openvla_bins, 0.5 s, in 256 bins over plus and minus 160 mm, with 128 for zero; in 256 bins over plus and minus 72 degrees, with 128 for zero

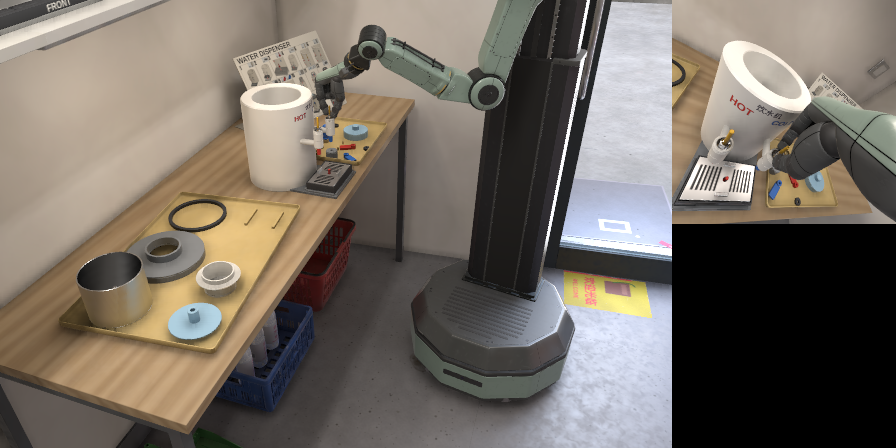R -18 -332 1717, -3 80 60, -75 -41 51, 2, tips 20 41 149, 21 69 151, 8 54 75, -13 51 67. Base. Camera 1683, -4 -83 -55

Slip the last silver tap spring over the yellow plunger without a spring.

128 125 126 128 128 128 9 128 119 130 127 136 130 128 128 128 128 128 128 128 128 128
